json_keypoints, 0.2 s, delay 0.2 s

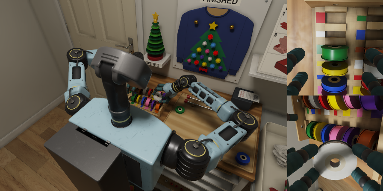R 465 69 128, -2 71 -71, 1 -71 -71, 41, tips 19 -29 130, 19 29 131, -19 30 131, -19 -29 131. L 462 237 119, 0 19 -98, 100 3 0, 76, tips 19 46 131, 19 -46 131, -19 -46 131, -19 46 132. Base. Camera -216 -259 802, 63 40 -66, 51 -86 -4
{"right": {"points": [467.1, -15.5, 212.8, 464.4, 91.0, 149.7, 465.3, 47.6, 106.2], "thumb": [18.8, -28.6, 130.4], "index": [18.6, 29.1, 130.7], "middle": [-18.6, 29.6, 131.0], "ring": [-18.6, -29.4, 131.1]}, "left": {"points": [462.0, 214.7, 236.9, 509.8, 238.6, 119.1, 413.4, 235.2, 118.8], "thumb": [18.6, 46.3, 131.2], "index": [18.6, -46.4, 131.0], "middle": [-18.6, -46.4, 131.5], "ring": [-18.6, 46.3, 131.6]}, "base": [0.0, 0.0, 0.000]}

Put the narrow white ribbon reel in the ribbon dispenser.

{"right": {"points": [467.4, -16.1, 212.8, 465.0, 85.3, 144.5, 465.6, 52.3, 111.5], "thumb": [18.3, -16.5, 127.4], "index": [18.6, 9.0, 124.7], "middle": [-18.6, 9.4, 125.0], "ring": [-18.6, -8.4, 125.1]}, "left": {"points": [463.5, 167.9, 260.9, 511.0, 149.7, 142.5, 417.2, 146.9, 142.6], "thumb": [18.6, 45.3, 131.2], "index": [18.6, -44.7, 131.0], "middle": [-18.6, -45.4, 131.5], "ring": [-18.6, 45.4, 131.6]}, "base": [-0.1, -0.1, 0.000]}
